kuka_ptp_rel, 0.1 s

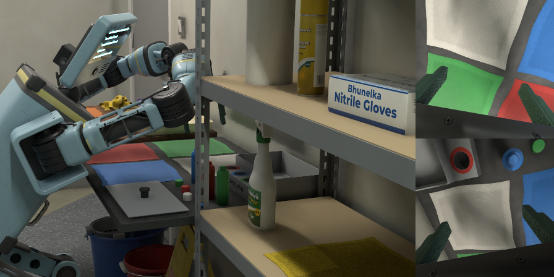R joints 151 21 -85 83 100 -100 153, 585 -89 164, 17 1 -99, -99 0 -17, 110. L joints 153 24 -88 85 -79 99 152, 586 110 163, 18 1 -98, -98 0 -18, 110. Torso joints 203. Base. Camera -112 -1967 576, 34 91 -22, 94 -35 1

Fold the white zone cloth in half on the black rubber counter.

R: PTP_REL {A1 -0.03, A2 0.08, A3 0.00, A4 0.02, A5 -0.01, A6 0.02, A7 -0.05}
L: PTP_REL {A1 -0.01, A2 -0.10, A3 -0.02, A4 -0.09, A5 -0.01, A6 0.01, A7 0.00}
SET_base({forward 16.5, left 0.4, turn_left 0.01})
